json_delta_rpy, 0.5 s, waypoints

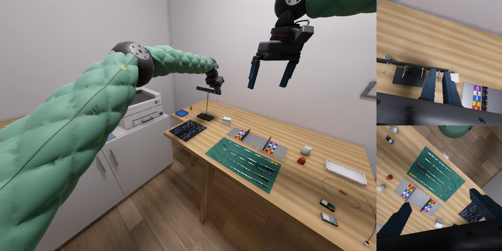R 536 -353 416, 0 0 -100, 0 100 0, 110. L 996 -369 255, 34 -48 -81, -78 -62 4, 14. Camera 151 -21 527, 83 -13 -54, -16 -99 0

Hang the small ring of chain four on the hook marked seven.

{"right": {"position": {"x": 0.2, "y": -0.1, "z": -0.2}, "rotation": {"roll": 0.0, "pitch": -0.1, "yaw": 0.0}}, "left": {"position": {"x": -10.9, "y": 12.2, "z": 15.5}}}
